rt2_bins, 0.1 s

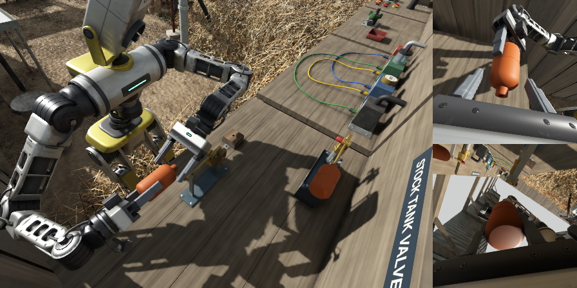R 362 -215 215, 13 99 0, -70 9 -71, 55. L 369 -153 230, -10 -84 -53, -99 12 0, 79. Base. Camera 624 -383 731, -30 58 -76, 84 54 8

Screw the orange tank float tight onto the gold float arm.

0 128 128 128 128 128 128 133 129 141 139 128 128 128 72 128 128 128
